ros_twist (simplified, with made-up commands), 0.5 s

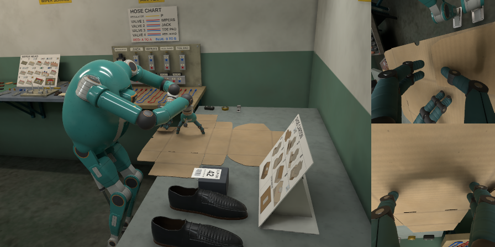R 479 74 19, -3 36 -93, -100 -1 3, 126, tips 0 -76 145, 12 75 146, -12 74 147. L 325 76 43, -15 -56 -81, 20 79 -58, 30, tips 0 23 143, 12 -24 145, -12 -24 145. Base. Camera 867 -1546 735, -23 90 -37, 97 23 -6

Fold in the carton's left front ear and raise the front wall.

right_twist: {linear: {x: 0.000, y: 0.000, z: 0.000}, angular: {x: 0.00, y: 0.00, z: 0.00}}
right_gripper: {position: 0.118}
right_thumb: {thumb_x: 0.000, thumb_y: 0.000, thumb_z: 0.000}
right_index: {index_x: 0.000, index_y: 0.000, index_z: 0.000}
right_middle: {middle_x: 0.000, middle_y: 0.000, middle_z: 0.000}
left_twist: {linear: {x: -0.002, y: 0.006, z: 0.004}, angular: {x: -0.08, y: 0.02, z: -0.05}}
left_gripper: {position: 0.030}
left_thumb: {thumb_x: 0.000, thumb_y: 0.015, thumb_z: 0.007}
left_index: {index_x: 0.000, index_y: -0.007, index_z: 0.005}
left_middle: {middle_x: 0.000, middle_y: -0.007, middle_z: 0.005}
cmd_vel: {linear: {x: 0.000, y: 0.000}, angular: {z: 0.000}}
